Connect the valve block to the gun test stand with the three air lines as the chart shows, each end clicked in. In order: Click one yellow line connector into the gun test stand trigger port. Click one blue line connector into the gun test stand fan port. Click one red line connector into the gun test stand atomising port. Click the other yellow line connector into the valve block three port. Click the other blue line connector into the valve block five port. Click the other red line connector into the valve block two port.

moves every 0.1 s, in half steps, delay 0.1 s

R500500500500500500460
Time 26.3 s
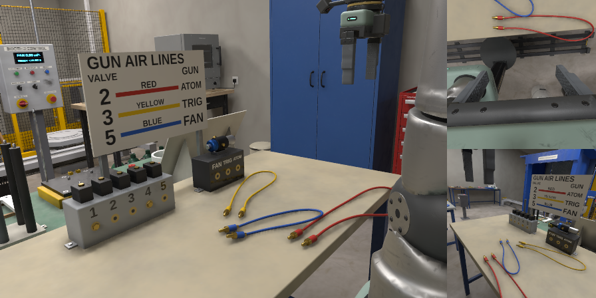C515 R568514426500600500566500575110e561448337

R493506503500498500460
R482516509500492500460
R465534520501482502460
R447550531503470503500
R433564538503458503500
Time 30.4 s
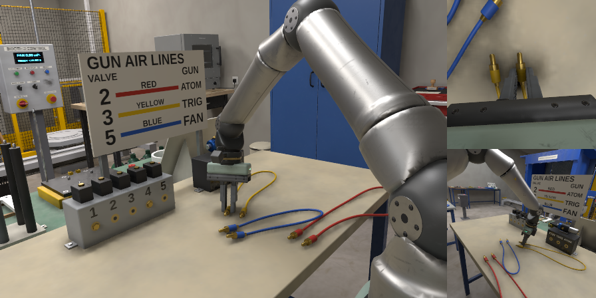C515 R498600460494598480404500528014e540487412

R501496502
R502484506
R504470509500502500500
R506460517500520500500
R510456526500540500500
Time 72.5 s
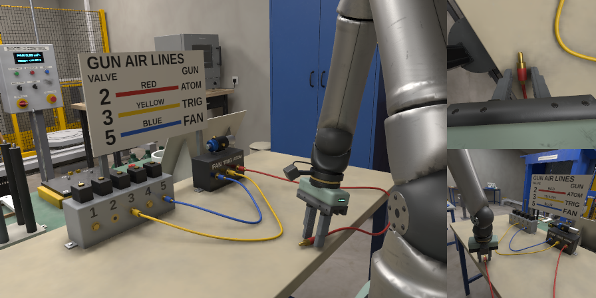C515 R544600417481598492459500591030e560460384

R500500500
hold
R500500500500500500470
hold
hold
hold
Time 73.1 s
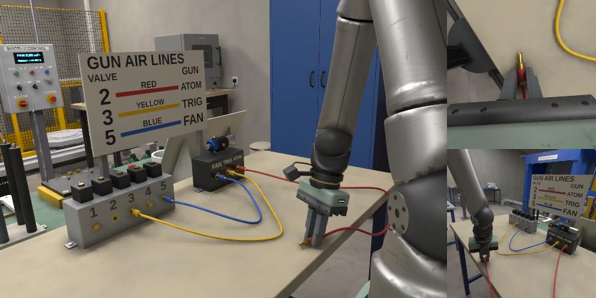C515 R544600417481598492459500591014e560460385

R500498500
R496484500
R492464501
R481438501500506500500
R467420502500516500500
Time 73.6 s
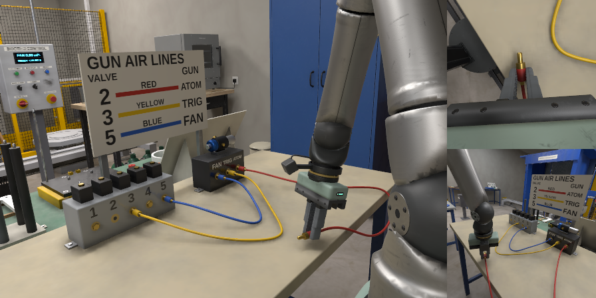C515 R542592418481598492461500592014e559456377

R436428505500524500500
R405448508500530500500
R384474510500534500500
R376492506498538501500
R375500509500542500500
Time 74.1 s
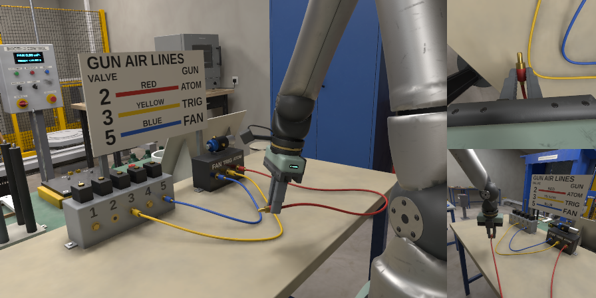C515 R516580419480598498489500599014e550453367

R375500509500544500500
R375498509501546502500
R378500510501546502500
R378500510500546500500
R377500508500544500500
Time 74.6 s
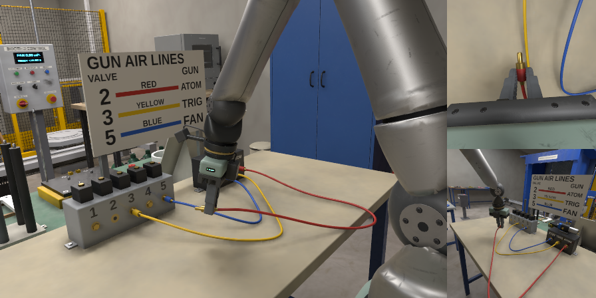C515 R485580421481598505527500596014e537456369

R377500508501542502500
R379502507501540502500
R382508510500534500500
R392518515500528500500
R415530519500522500500
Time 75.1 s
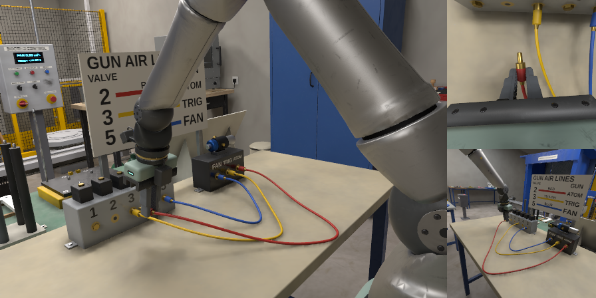C515 R449582424485598512561500579014e510469368

R441540520501516502500
R466538517
R483528511
R493514505
hold
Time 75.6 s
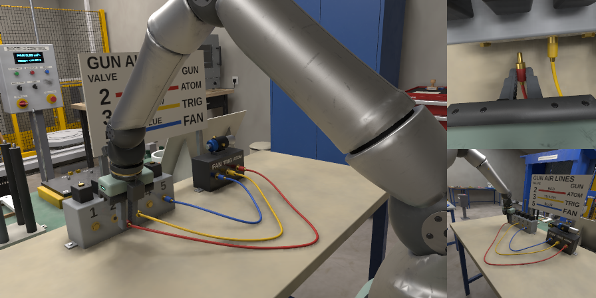C515 R440591427485598513567500574014e501477371

hold
R495500508e490506495
R488500513500502500500e485512499
R485500512e489512504
R487500511e494510507
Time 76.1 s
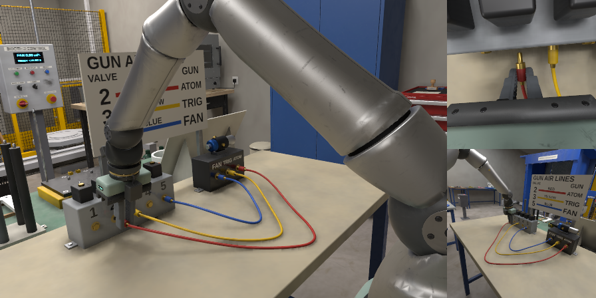C515 R438591429485598513567500574014e499478371

R489500511
R487500511
R488500513
R484498515
R484498515
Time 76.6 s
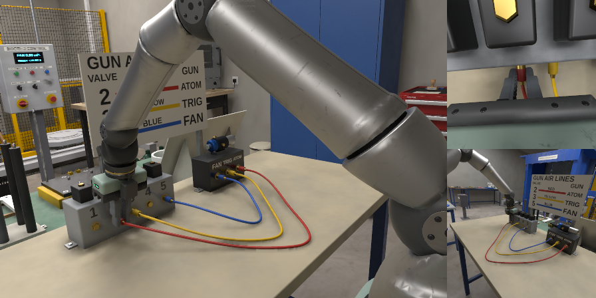C515 R435591432486598512567500574014e497482373

R483500517503500501500
R483500517
R491498510
R497498503
R504498499
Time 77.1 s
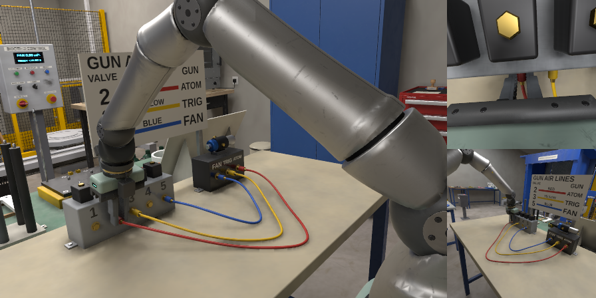C515 R434591433487598512567500574014e496483374

R505498496
hold
hold
R505498496499500498516
hold
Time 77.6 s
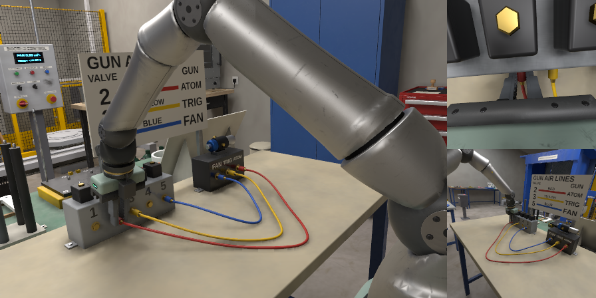C515 R434591433485598513567500574024e497482373

R501498497500500500500
R500500500
R502492499
R506474498
R521454499
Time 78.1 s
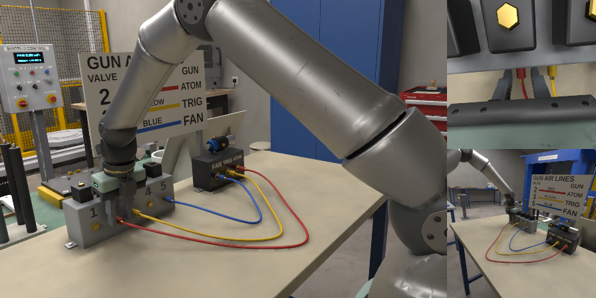C515 R435589432485598513567500574030e497481373

R545434500
R572432509499500498500
R597440519497500499500
R612452526497500497500
R617456526497500497500
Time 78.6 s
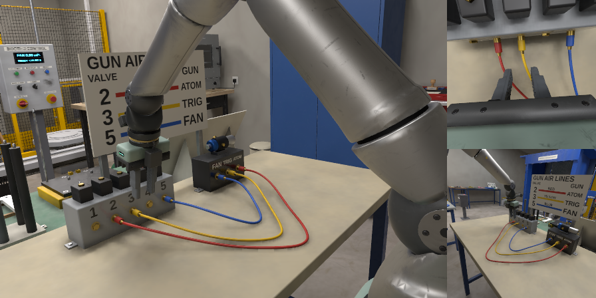C515 R456572436486598512567500574030e514466370

R614458525497500497500
R617458526497500497500
R615458527499500496500
R611460527499500496500
R601464524497500497500
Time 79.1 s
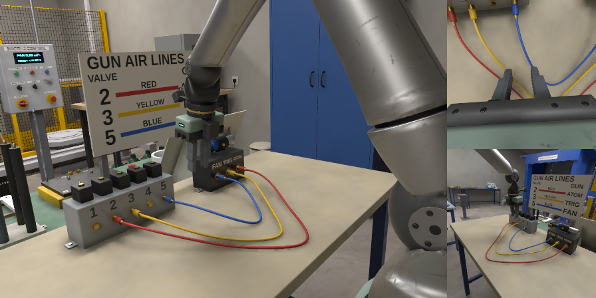C515 R484561443488599511567500574030e529459369

R585470521
R563478515499500498500
R544484509
R526490507499500498500
hold
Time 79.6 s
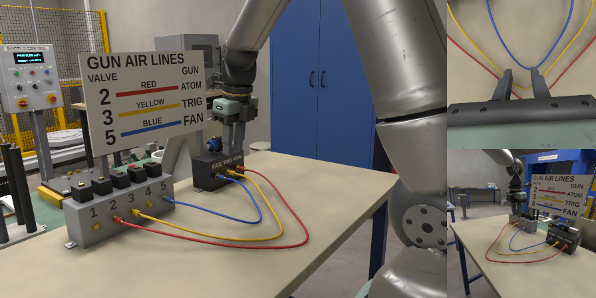C515 R504554447489599509567500574030e539455367

hold
hold
hold
hold
hold
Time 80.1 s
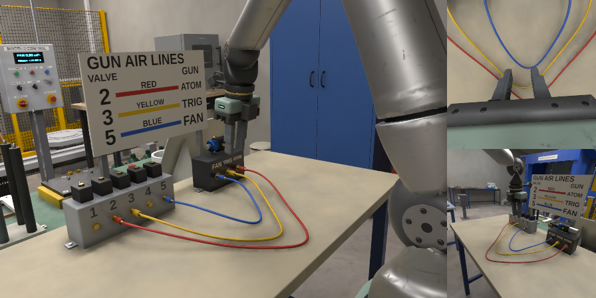C515 R504554447490599509567500574030e539455367

hold
hold
hold
hold
hold
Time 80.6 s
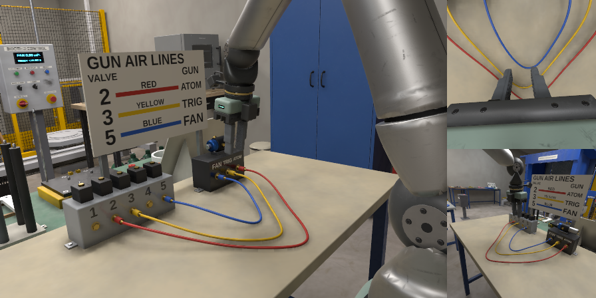C515 R504554447490599509567500574030e539455367

done
